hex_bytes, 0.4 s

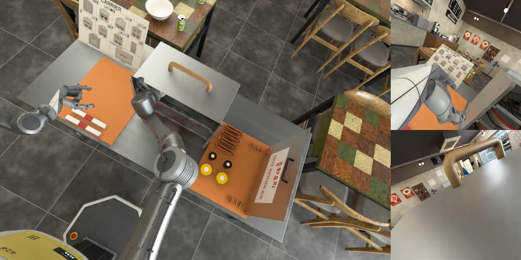R -2 800 568, -9 43 90, 98 -10 15, 40, tips 12 12 134, 16 89 135, 7 47 79, -11 44 69. L -314 800 408, 85 46 28, 31 -1 -95, 40, tips 12 -12 134, 16 -90 136, 7 -47 80, -11 -43 71. Base. Camera 1077, 16 93 33, 99 -17 0

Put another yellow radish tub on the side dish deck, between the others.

7A87A06C98008008009EC8008008008008008008007F78108007FC8118008008008008008009E7800800800800800800800800800800800800800800800
